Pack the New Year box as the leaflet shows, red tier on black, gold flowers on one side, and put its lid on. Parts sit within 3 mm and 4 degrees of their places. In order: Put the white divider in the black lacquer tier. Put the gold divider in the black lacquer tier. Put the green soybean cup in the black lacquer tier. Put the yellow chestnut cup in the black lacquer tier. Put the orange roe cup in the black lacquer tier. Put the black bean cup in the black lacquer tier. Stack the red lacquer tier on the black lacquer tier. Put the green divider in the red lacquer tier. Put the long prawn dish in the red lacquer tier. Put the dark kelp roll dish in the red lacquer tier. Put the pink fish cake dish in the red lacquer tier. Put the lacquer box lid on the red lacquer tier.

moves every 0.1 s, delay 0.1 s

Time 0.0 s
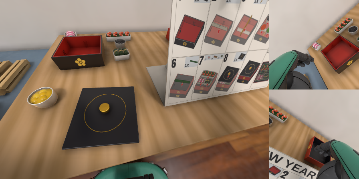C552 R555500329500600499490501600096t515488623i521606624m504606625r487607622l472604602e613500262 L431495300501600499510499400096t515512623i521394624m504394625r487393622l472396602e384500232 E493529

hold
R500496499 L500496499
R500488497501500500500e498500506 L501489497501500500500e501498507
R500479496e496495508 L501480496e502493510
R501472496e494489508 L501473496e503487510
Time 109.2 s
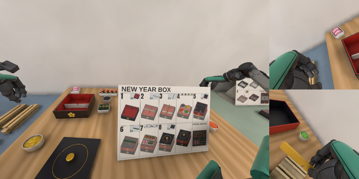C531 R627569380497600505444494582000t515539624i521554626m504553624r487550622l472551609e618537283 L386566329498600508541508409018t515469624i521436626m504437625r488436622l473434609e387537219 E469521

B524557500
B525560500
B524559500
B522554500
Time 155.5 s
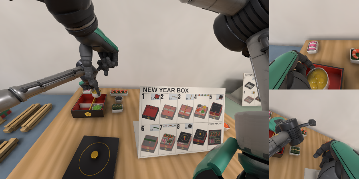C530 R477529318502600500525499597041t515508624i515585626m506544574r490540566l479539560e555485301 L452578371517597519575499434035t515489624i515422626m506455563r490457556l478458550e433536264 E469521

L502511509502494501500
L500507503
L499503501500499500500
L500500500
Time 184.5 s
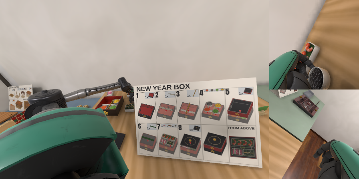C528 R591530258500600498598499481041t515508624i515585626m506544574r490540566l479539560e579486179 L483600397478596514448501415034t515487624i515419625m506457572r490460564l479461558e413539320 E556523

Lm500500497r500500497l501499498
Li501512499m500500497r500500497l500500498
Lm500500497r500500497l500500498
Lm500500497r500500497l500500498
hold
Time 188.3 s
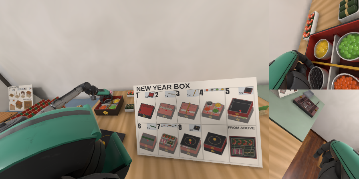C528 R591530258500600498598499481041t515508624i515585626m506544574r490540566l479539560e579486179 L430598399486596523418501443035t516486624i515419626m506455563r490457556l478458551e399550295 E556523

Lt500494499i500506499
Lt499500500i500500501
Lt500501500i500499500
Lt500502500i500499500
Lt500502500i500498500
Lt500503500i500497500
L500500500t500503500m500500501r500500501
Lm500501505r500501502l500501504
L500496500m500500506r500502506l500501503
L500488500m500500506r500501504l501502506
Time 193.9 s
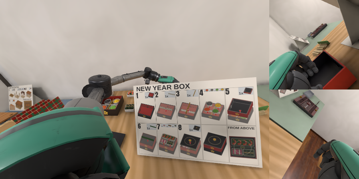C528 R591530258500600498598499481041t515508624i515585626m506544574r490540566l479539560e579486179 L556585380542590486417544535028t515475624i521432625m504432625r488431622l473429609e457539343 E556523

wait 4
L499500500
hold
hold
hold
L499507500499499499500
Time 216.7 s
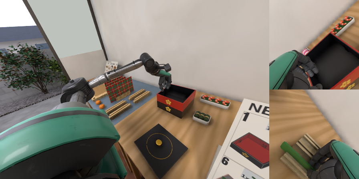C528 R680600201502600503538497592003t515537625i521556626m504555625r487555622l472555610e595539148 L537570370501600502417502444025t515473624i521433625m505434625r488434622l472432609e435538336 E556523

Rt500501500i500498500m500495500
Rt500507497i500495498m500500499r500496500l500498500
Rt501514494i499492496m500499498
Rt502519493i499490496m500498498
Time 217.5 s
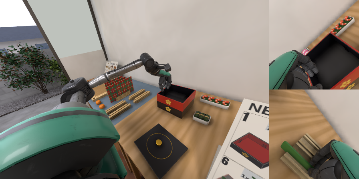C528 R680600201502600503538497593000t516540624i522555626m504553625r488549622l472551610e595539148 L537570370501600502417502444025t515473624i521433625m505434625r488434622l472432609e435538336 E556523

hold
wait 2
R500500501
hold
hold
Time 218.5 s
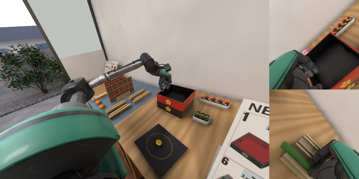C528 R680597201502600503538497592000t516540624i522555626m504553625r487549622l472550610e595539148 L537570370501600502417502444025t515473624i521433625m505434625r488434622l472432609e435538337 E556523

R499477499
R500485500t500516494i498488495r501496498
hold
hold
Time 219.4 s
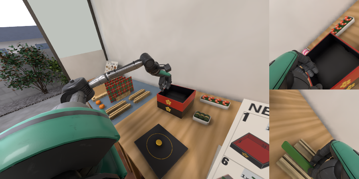C528 R679589200502600502538497593000t516540624i520555626m504552625r487549622l472550610e593535144 L537570370501600502417502444025t515473624i521433625m505434625r488434622l472432609e435538336 E556523

R482477466
R479474461 L499499500
R478472459
R478472459
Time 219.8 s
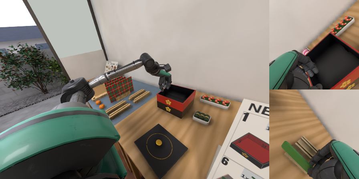C528 R672580186503600503538496592000t516540624i520555626m504552624r487549622l472550610e585535132 L537570370501600502417502444025t515473624i521433625m505434625r488434622l472432609e435538337 E556523

R478472459
R479474461
R480476464
R485481472
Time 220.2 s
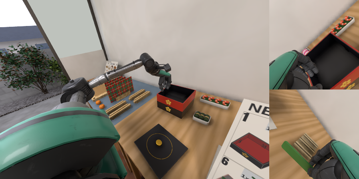C528 R663569171503600503538496592000t516540624i520555626m504552624r487548622l472550610e576537123 L537570370501600502417502444025t515473624i521433625m505434625r488434622l472432609e435538337 E556523

R490487481t500516494m501499500
R495493490
hold
hold
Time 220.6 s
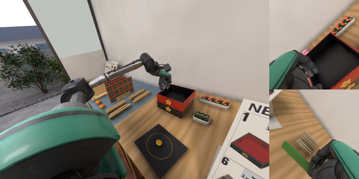C528 R660565164503600503538496592000t516540624i520555626m505553625r487548622l472550610e574538121 L537570370501600502417502444025t515473624i521433625m505434625r488434622l472432609e435538337 E556523

hold
hold
B498504501
B496510501
B492518500
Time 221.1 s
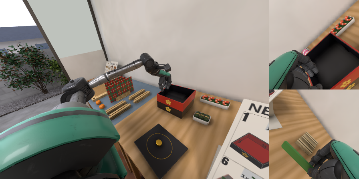C528 R659565164502600503538497592000t516540624i520555626m505553625r487548622l472550610e573537121 L537570370501600502417502444025t515473624i521433625m505434625r488434622l472432609e435538337 E556523

B489526500
B486533500
B484539500
B482544500
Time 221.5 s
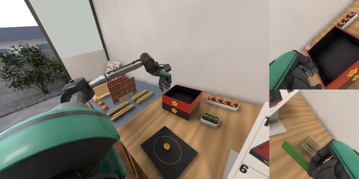C528 R659565164502600503538497592000t516540624i520555626m505553625r487548622l472550610e573537121 L537570370501600502417502444025t515473624i521433625m505434625r488434622l472432609e435538337 E556523

B480549501
B478552500
B477554500
B477554500
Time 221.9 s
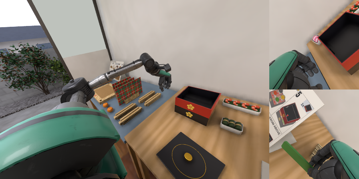C528 R660565164502600503538497592000t516540624i520555626m505553625r487548622l472550610e571537123 L537570370501600502417502444025t515473624i521433625m505434625r488434622l472432609e432538338 E556523

B477553501
B478552500
B479549500
B481545500
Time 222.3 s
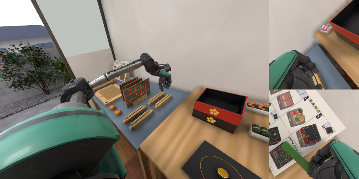C528 R660565164502600503538497592000t516540624i520555626m505553625r487548622l472550610e572537122 L537570370501600502417502444025t515473624i521433625m505434625r488434622l472432609e433538338 E556523

B483539501
B486534500
B489526500
B492519500
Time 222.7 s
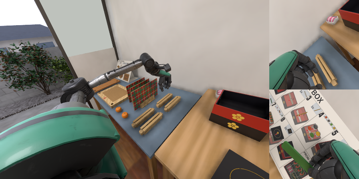C528 R660564164502600503538497593000t516540624i520555626m505553625r487548622l472550610e573537121 L537570370501600502417502444025t515473624i521433625m505434625r488434622l472432609e434538337 E556523

B496511501
hold
hold
hold
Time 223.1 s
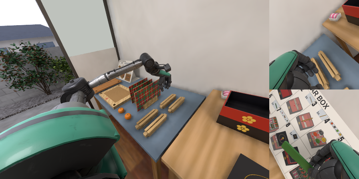C528 R660564164502600502538497593000t516540624i520555626m505553625r487548622l472550610e574537121 L537570370501600502417502444025t515473624i521433625m505434625r488434622l472432609e435538336 E556523

hold
hold
hold
hold
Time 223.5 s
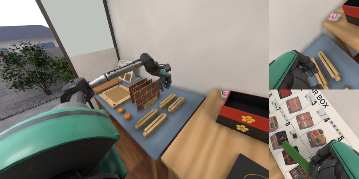C528 R660565164502600503538497592000t516540624i520555626m505553625r487548622l472550610e574537121 L537570370501600502417502444025t515473624i521433625m505434625r488434622l472432609e435538337 E556523

hold
E494500
E474498
E442495
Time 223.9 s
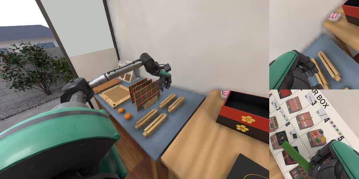C528 R660565165502600503537497593000t516540624i520555626m505553625r487548622l472550610e575537122 L536570371501600502417502444025t515473624i521433625m505434625r488434622l472432609e434538336 E556523

E406492
E376490
E358489
E355488
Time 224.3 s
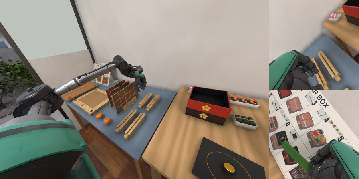C530 R672564226501600503502497600000t516540624i520555626m505553625r487548622l472550610e608537154 L483570373501600502443502418025t515473624i521433625m505434625r488434622l472432609e400537304 E535521

E368489
E394491
E431494
hold
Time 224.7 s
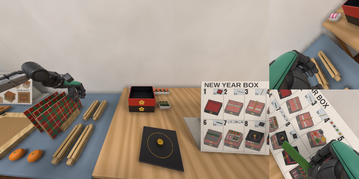C530 R650564310499600503452497588000t516540624i520555626m505553625r487548622l472550610e630537216 L413570344499600502491502400025t515473624i521433625m505434625r488434622l472432609e375537243 E505519

hold
hold
hold
hold
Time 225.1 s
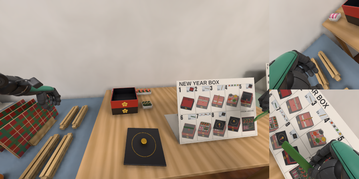C529 R643564322499600503445497583000t516540624i520555626m505553625r487548622l472550610e630537227 L403570336499600502499502400025t515473624i521433625m505434625r488434622l472432609e374537233 E500518

hold
R498490499
R492482498
R476481494
R460488489
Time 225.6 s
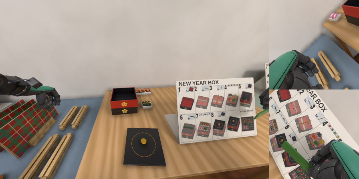C529 R641560321499600503445497583000t516540624i520555626m505553625r487548622l472550610e630537227 L403570336499600502499502400025t515473624i521433625m505434625r488434622l472432609e374537233 E500518

R449493486
R446497486
R444498486
R444499486
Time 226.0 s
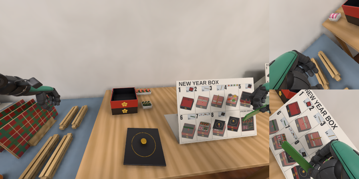C529 R618557316500600504445497583000t516540624i520555626m505553625r487548622l472550610e630540218 L403570336499600502499502400025t515473624i521433625m505434625r488434622l472432609e374537233 E500518

R444499485e499506488
R444500485e499505491
R444499486e499504495
R444498486500499502500e501500499
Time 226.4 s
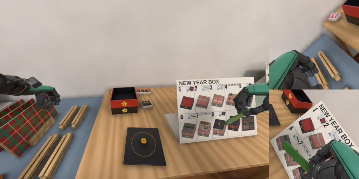C529 R599557310500600504445497583000t516540624i520555626m505553625r487548622l472550610e630541214 L403569336499600502499502400025t515473624i521433625m505434625r488434622l472432609e374537233 E500518

R445499486e501499503
R444499485t499516494m499499500e501497506
R444499485e502494512
R444499486e501492516
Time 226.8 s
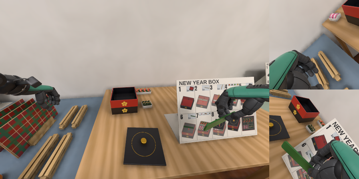C529 R574556304499600504445496583000t515540624i520555626m504553625r487549622l472550610e630540216 L403569336499600502499502400025t515473624i521433625m505434625r488434622l472432609e374537233 E500518

R444499489
R444499493
R444499501
R445499510e490477552
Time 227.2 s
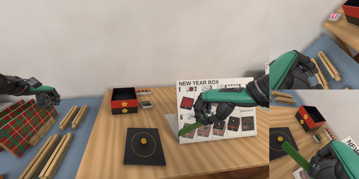C529 R552556302499600504445496583000t515540624i520555626m504553625r487549622l472550610e630534230 L403569336499600502499502400025t515473624i521433625m505434625r488434622l472432609e374537233 E500518

R449499521e485474556
R454498531
R460499539
R465498545501500501500
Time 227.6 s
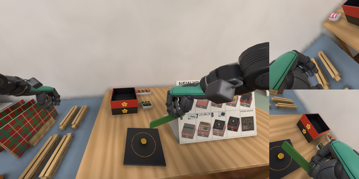C529 R533556313499600503444497583000t515540624i520555626m504553625r487549622l472550610e622525253 L403570336499600502499502400025t515473624i521433625m505434625r488434622l472432609e374537233 E500518

R468498548
R470498549e469489539
R470499549e466490537
R470499549e464492534
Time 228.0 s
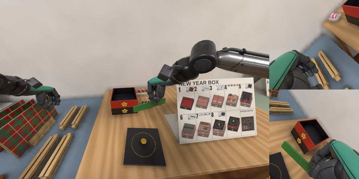C529 R520556332499600503444496583000t515540624i520555626m504553625r487549622l472550610e609520270 L403570336499600502499502400025t515473624i521433625m505434625r488434622l472432609e374537233 E500518

R470499549e462494532
R471499549
R471498549
R470499549
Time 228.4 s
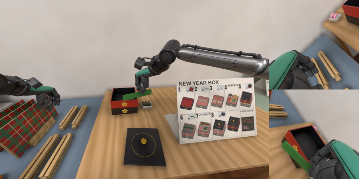C529 R509556348499600503444497583000t515540624i520555626m504553625r487549622l472550610e597519279 L403570336499600502499502400025t515473624i521433625m505434625r488434622l472432609e374537233 E500518

R470498550
R471499550
R471500550e442503516
R472503548502500501500
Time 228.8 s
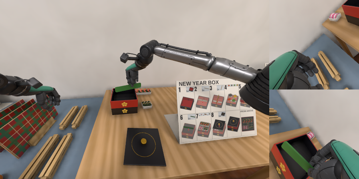C529 R495556370498600503444497583000t515540624i520555626m504553625r487549622l472550610e571521291 L403570336499600502499502400025t515473624i521433625m505434625r488434622l472432609e374537233 E500518

R477515540
R484528530
R493530518
R499524509
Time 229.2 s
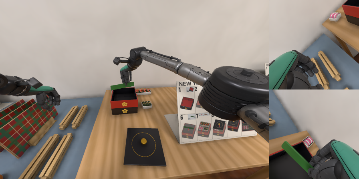C529 R487563381498600503444496583000t515540624i520555626m504553625r487549622l472550610e555525293 L403570336499600502499502400025t515473624i521433625m505434625r488434622l472432609e374537233 E500518

R503513504
hold
hold
hold
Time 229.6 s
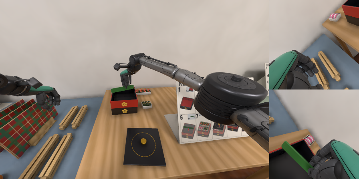C529 R487568383498600505444495583000t515540624i520555626m504553625r487549622l472550610e553528294 L403570336499600502499502400025t515473624i521433625m505434625r488434622l472432609e374537233 E500518

hold
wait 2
R501499499
hold
hold
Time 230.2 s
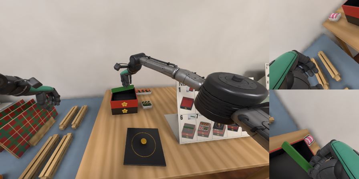C529 R488567383498600505444495583000t515540624i520555626m504553625r487549622l472550610e554528294 L403570336499600502499502400025t515473624i521433625m505434625r488434622l472432609e374537233 E500518

hold
R502509500
R503518500501501501500
R504524499501504501500
R502520499501507501500
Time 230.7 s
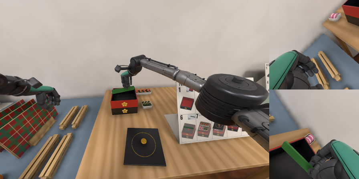C529 R488572383497600505445494583000t515540624i520555626m504553625r487549622l472550610e557531294 L403570336499600502499502400025t515473624i521433625m505434625r488434622l472432609e374537233 E500518

R501513498500512501500
R500505497500516500500e500491499
R500501497500516500500
R500499497500513500500
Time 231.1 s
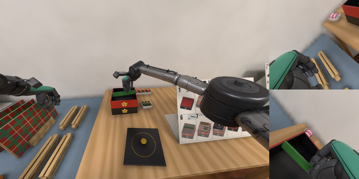C529 R489577382498600506461493592000t515540624i520555626m504553625r487549622l472550610e558529294 L403570336499600502499502400025t515473624i521433625m505434625r488434622l472432609e374537233 E500518

R501500498500508500500
hold
hold
hold
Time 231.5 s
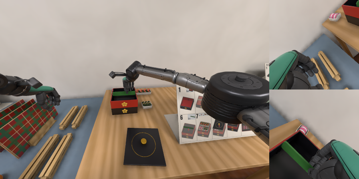C529 R489577382498600507470493595000t515540624i520554626m504553625r487549622l472550610e557528294 L403570336499600502499502400025t515473624i521433625m505434625r488434622l472432609e374537233 E500518

hold
hold
R499500499
hold
R499500499
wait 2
R500500500
R500501500
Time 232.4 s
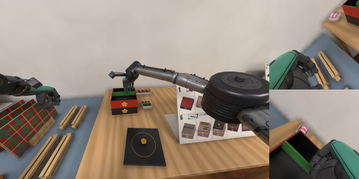C529 R489577381498600507469493595000t515540624i520554626m504553625r487549622l472550610e557528294 L403570336499600502499502400025t515473624i521433625m505434625r488434622l472432609e374537233 E500518

R500503500
R500504500t499515494i500487495m500499499
R500505500
R500505500
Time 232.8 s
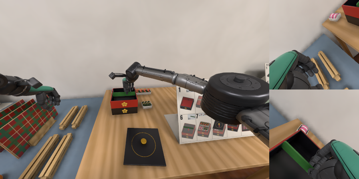C529 R489578381498600507469493595000t515539624i521554626m503553625r487549622l472550610e557529294 L403570336499600502499502400025t515473624i521433625m505434625r488434622l472432609e374537233 E500518

R500505500
R500505499i498489495
R499505499
R499506500
